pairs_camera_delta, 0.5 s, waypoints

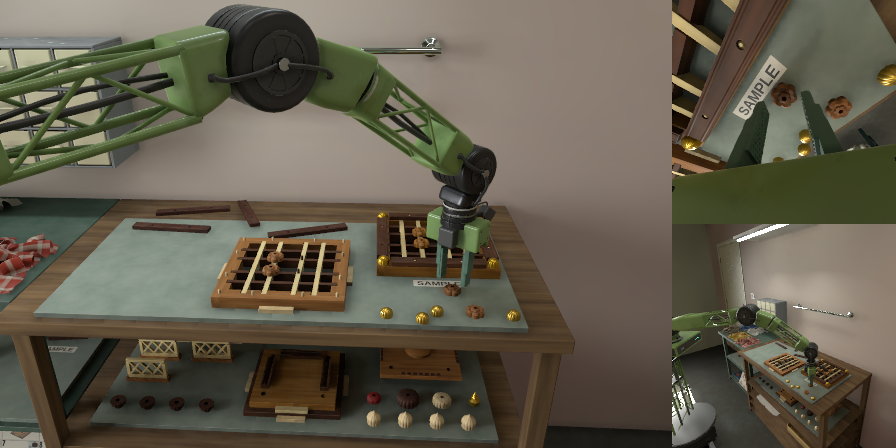R 235 112 1134, 1 90 43, 76 27 -59, 42. Base. Camera 625, -1 -91 -42

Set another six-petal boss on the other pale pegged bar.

position x=+0 y=+24 z=+11 rotation rx=-0.1 ry=-0.2 rz=+0.2 | base forward=-1 left=+0 turn_left=+0.0
